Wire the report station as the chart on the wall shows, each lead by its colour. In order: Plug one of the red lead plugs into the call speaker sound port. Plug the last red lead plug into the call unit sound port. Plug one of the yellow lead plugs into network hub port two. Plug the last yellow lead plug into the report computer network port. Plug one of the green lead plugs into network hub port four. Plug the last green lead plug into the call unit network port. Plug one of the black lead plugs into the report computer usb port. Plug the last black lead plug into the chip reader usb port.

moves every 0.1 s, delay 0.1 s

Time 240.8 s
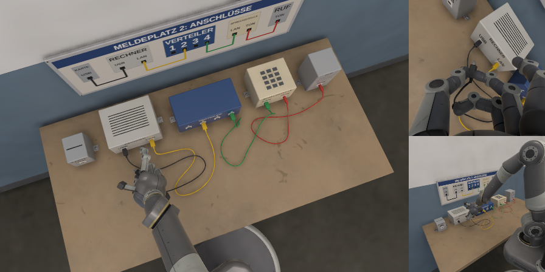C576 R449763284464577552543465583006t500474681i530577677m500503670r470475619e515639191

R487501499503502498500e482502495
R488501499502502497500e484502496
R489501500502502497500e486503497
R488501499503502498500
R488501499503502498500
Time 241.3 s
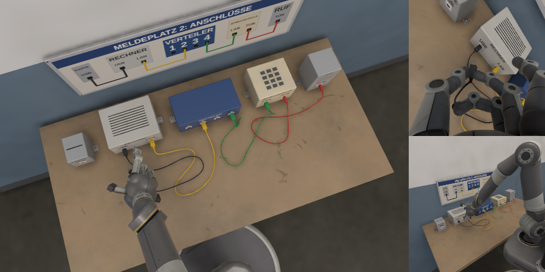C576 R443763284468576556544460580006t500474681i530577677m500503670r470475619e506641189

R489501499502502498500
R489501499502502498500
R482502499504503496500
R472505499506506493500e466510499
R464508498507509490500
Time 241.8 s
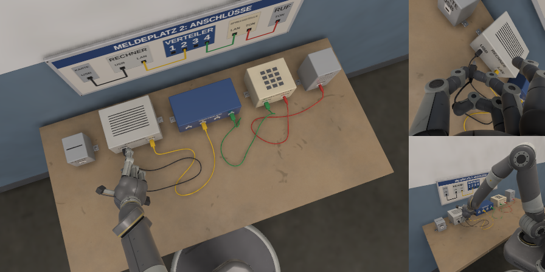C576 R437764283474575561546454576006t500474681i530577677m500503670r470475619e498643188

R463509497508510487500
R464509496508510486500
R466510496508510486500
R467510496507510486500
R468510496507510486500
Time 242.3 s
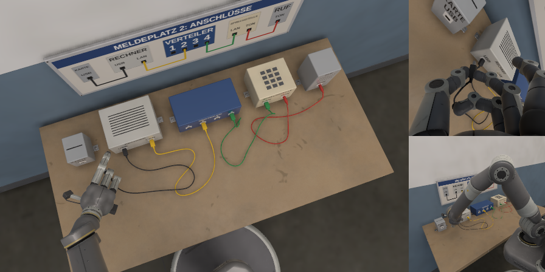C576 R417769282504567574545433559006t500474681i530577677m500503670r470475619e471655186

R471510496507510485500
R472511496507510485500
R472510497507510485500e460551510
R473510498507509485500e465554519
R475511500507509485500e470558522
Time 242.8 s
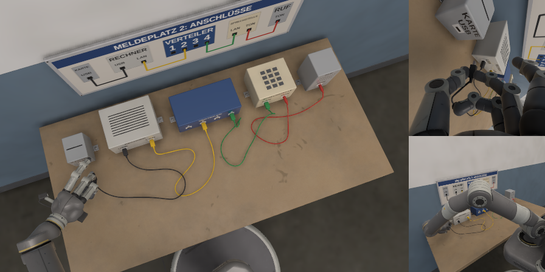C576 R401774279536552578533415541006t500474681i530577677m500503670r470475619e446680186

R477513501506508487500e473561522
R481514505506507489500e480560525
R488517512504504493500e490547527
R493518517e497532526
R497510512e500515516
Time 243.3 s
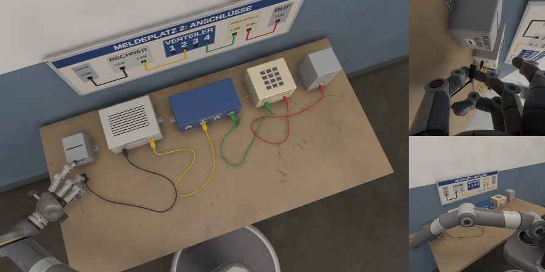C576 R391781279555535576519406530006t500474681i530577677m500503670r470475619e434710199

R500503505
hold
hold
hold
hold
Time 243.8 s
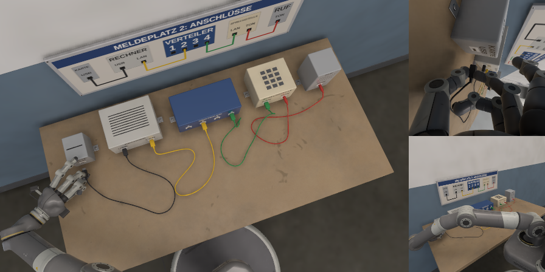C576 R390785284556534576518406529006t500474681i530577677m500503670r470475619e434714204

R497501504499499499500
R495503509498499497500
R495504512498500497500e500519515
R496504511498500497500e500520516
R497502509e501513510
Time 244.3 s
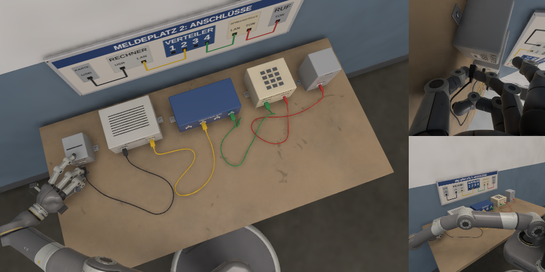C576 R388786287557534575515406531006t500474681i530577677m500503670r470475619e434719207

R499501505e501505507
R499500503e500504505
R499500504501500499500e502506503
R499500503502500499500e500508503
R500501504503500500500e501506504
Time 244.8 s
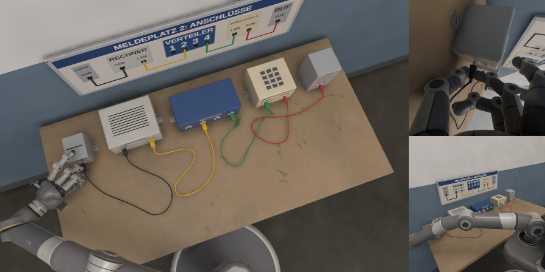C576 R387786289557533575513406531006t500474681i530577677m500503670r470475619e434724211

R500501505503500500500e501507504
R500501505503500500500e501506502
R501501505503499500500e500503504
R501501505e501501505
R501500505501500500500e501502504
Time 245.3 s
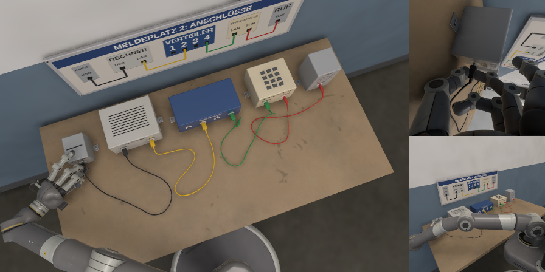C576 R387787290557530577513405527006t500474681i530577677m500503670r470475619e434727212

hold
hold
hold
Rt500501500i500501502m500512504
Rt500501500m500513505
Rt500500499i500502501m500514506
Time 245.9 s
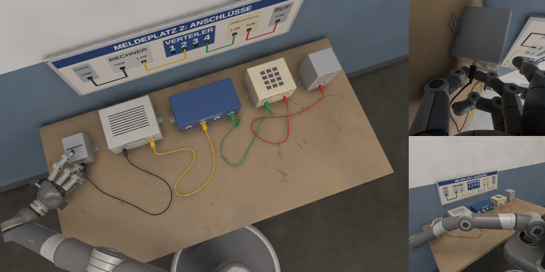C576 R387787290557529577513405527007t500474681i530578678m500504670r470475619e435727213

Rt500499500i500505500m500513504
R499500499i500506499m500511502
Ri500505499m500509500
Ri500505499m500506500
Ri500505499
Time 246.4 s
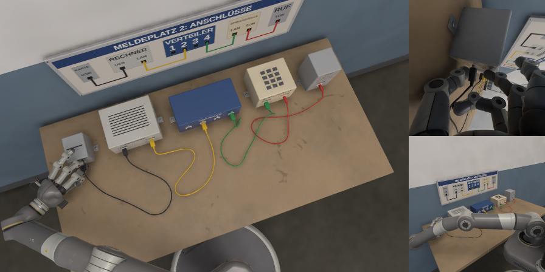C576 R387787292557529577513404527027t500473681i530584678m500524676r470475619e435728213

Ri500504499
Ri500504499
Ri500504499
Ri500504499
Ri500504499
Ri500504499
Ri500504499
R500501499500500501500
R501502499500500507500
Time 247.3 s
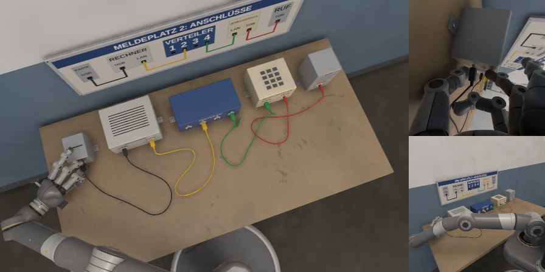C576 R387787291557529577513404527030t500474681i530596675m500527676r470475619e435728213

R502503500500500513500
R503502499499500517500
R503502498499500519500
R502500496499500519500
R502499495499500519500m500500501
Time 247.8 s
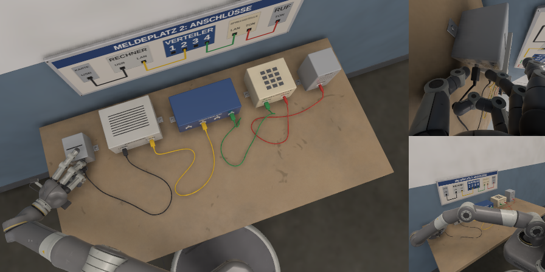C576 R387788291548543577535411528030t500474681i530597675m500527676r470475619e438712215

R503499496498500519500
R503499496498499519500t500501500m500500502
R503499495499499519500
R504499495499500519500
R504499496498500519500m500499500
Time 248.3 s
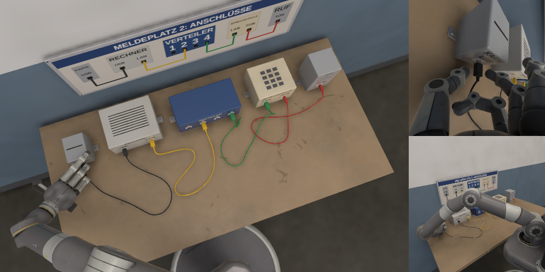C576 R388789288529558576564429530030t500474681i530597675m500527678r470475619e447692217

R503498496498500519500
R503498496498500519500
R504499495498499519500
R504499496499499519500
R504499498499500519500
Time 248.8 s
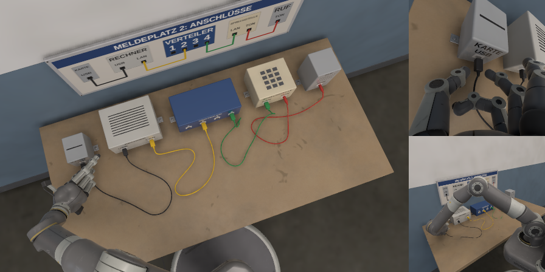C576 R389788286505567574585458532029t500474681i530597675m500527678r470475619e457676216

R504500499499500519500
R504500499499499518500
R504499498499499518500
R504499498499499517500
R503500499499499511500
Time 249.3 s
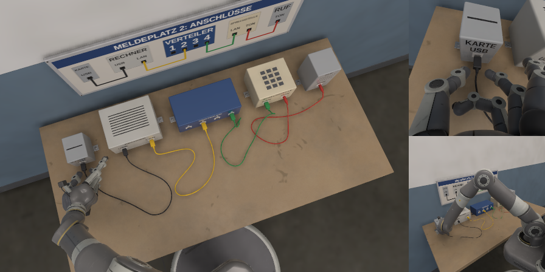C576 R391788285481566573594491533029t500474681i530597675m500527678r470475619e465667213

R501500500
hold
hold
Rt500509495m500492500
Rm500493502
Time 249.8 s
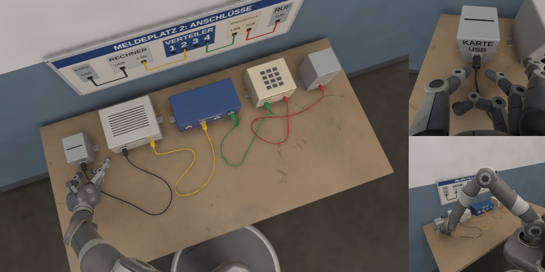C576 R391788284474564572594500534029t500474681i530597675m500527678r470475619e466666213

Rm500493501
Rm500492500
Rm500490499
hold
hold
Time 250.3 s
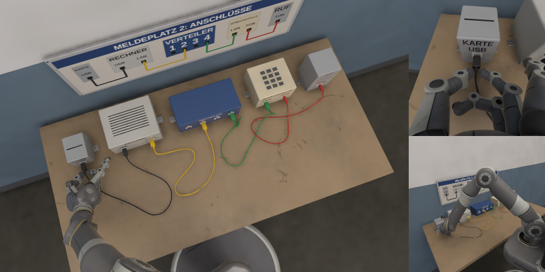C576 R391788284474564572594500534009t500483676i530597675m500515679r470475619e466666213

hold
hold
R499499501
R499499502
R499499503
R499500504m500500499
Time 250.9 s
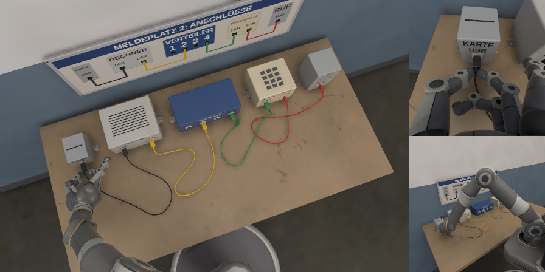C576 R391788285474564572594500534004t500483676i530597675m500511678r470475619e466666213

R499501505
R499501506500500500500
R498500507t500501500
R498500507m500500501
R498500508m500500502
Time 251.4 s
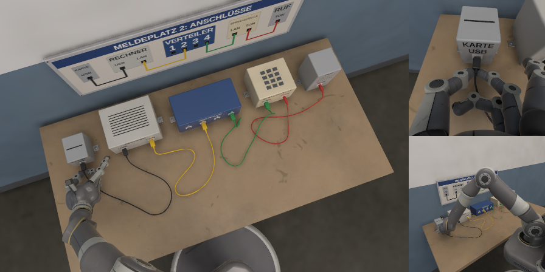C576 R391788286474565572594500533004t500483676i530597675m500511677r470475619e466666214

R498501509t500501500m500498502
R498500510m500497502
R497500511
Rm500500499
Rm500501499
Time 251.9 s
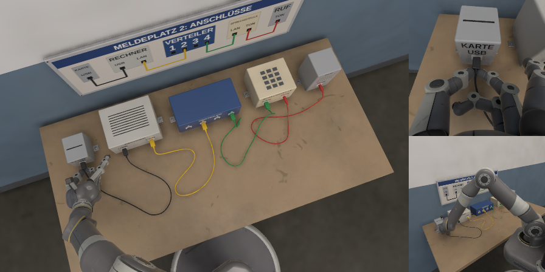C576 R391789287475565572594500533003t500483676i530597675m500510679r470475619e466667215

Rm500502498
Rt500500499
R499498506m500500501
R501498502t500498500m500497502
R502497497
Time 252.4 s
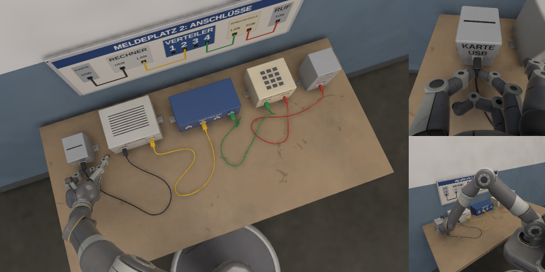C576 R390789287474565572594500534005t500484675i530597675m500512677r470475619e466667215

R503494493t500500501m500499501
R503491488m500499500
R504485485
R505479486
R505479488
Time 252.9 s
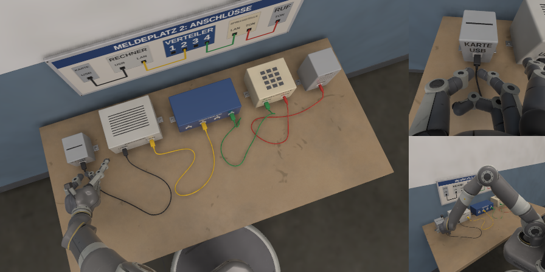C576 R392785282474564572594500534004t500483676i530597675m500510679r470475619e468663211

R504482490
R502490494
hold
hold
hold
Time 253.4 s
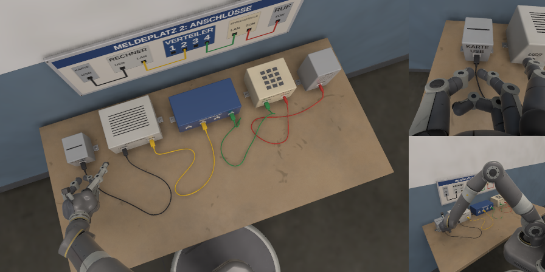C576 R394777278474564572594500534004t500483676i530597675m500510679r470475619e473658208

R503492491
R506483480
R510474470
R512470466
R513468464
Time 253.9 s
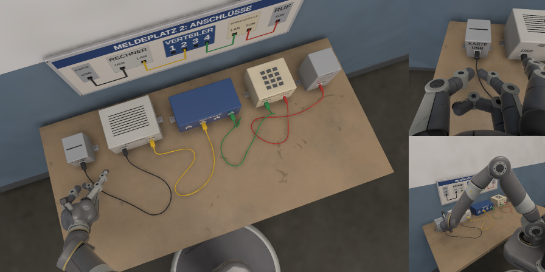C576 R397769268474564572594500534003t500483676i530597675m500510679r470475619e479653203

R512468464
R510473470
R507480477
R504490488
R502497496
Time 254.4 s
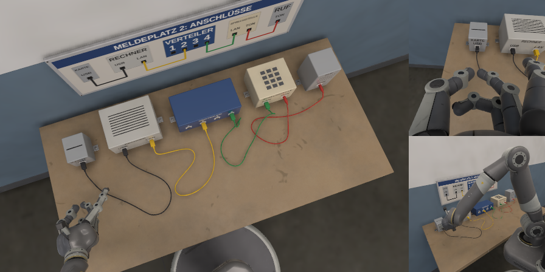C576 R402755252474564572594501534003t500483676i530597675m500510679r470475619e493645192

R500500499
R499500500
Rt500488500m500507499
Rt500484501
Rt500483501m500507499
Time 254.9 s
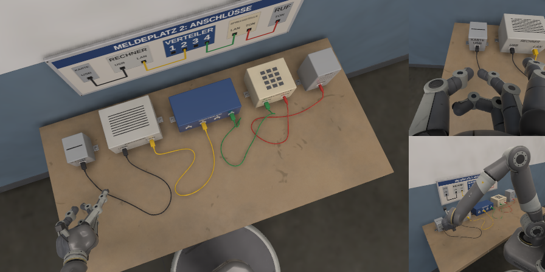C576 R402755252474564572594500534011t500479676i530597675m500513678r470475619e493645192

Rt500482500m500509501
Rt500482500m500510501
Rt500482499m500511501
Rt500487499m500511501
Rm500511500
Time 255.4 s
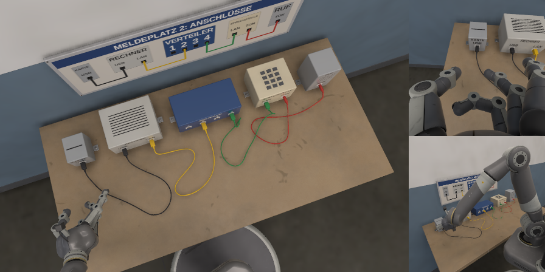C576 R402755252474564572594500534050t500453677i530597675m500527679r470475619e493645192

Rm500511500
Rm500511500
Rt500499500m500511500
Rm500511499
Rm500509499
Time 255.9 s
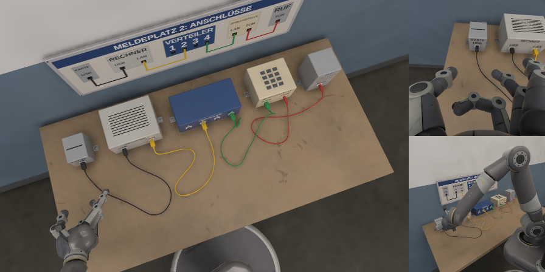C576 R402755252474564572594500534072t500448676i530597675m500543679r470475619e493645192

hold
hold
hold
hold
hold
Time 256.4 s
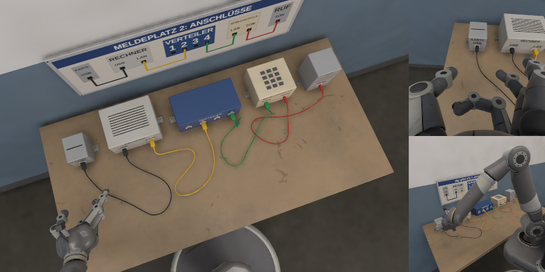C576 R402755252474564572594500534079t500448676i530597675m500550678r470475619e493645192

hold
hold
hold
hold
hold
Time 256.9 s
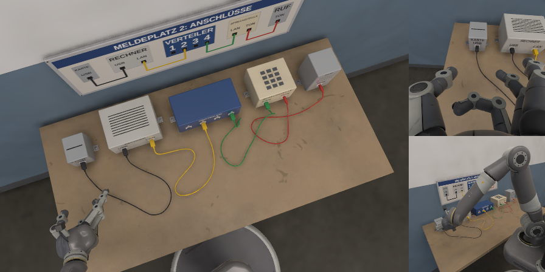C576 R402755252474564572594500534079t500448676i530597675m500550678r470475619e493645192

done
